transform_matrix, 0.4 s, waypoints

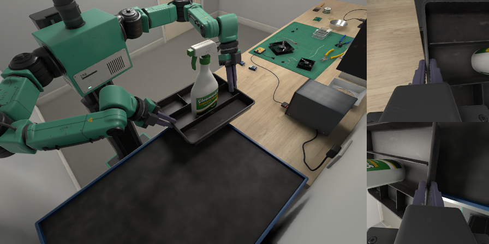R 458 24 241, 19 58 -79, -15 -78 -61, 8. L 516 312 231, 37 -21 -91, -18 -97 15, 7. Camera 812 -232 752, -48 43 -76, 73 68 -9
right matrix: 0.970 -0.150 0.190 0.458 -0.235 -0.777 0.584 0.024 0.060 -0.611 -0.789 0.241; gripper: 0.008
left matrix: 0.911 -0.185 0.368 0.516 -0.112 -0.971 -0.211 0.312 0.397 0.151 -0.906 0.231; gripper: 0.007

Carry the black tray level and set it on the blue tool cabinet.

right matrix: 0.959 -0.182 0.219 0.530 -0.277 -0.770 0.575 -0.106 0.064 -0.612 -0.788 0.235; gripper: 0.000
left matrix: 0.901 -0.232 0.367 0.599 -0.151 -0.960 -0.236 0.178 0.407 0.157 -0.900 0.226; gripper: 0.000
